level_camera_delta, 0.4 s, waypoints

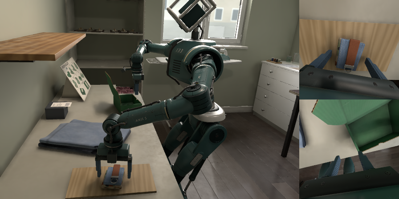R -68 434 1392, 0 100 0, -13 0 99, 55. L -112 559 730, 1 100 0, 100 -1 -3, 103. Base. Camera 600, 1 33 94, 100 -4 0

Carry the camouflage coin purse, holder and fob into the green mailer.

R500500500 L501515500500500500494 B500500500
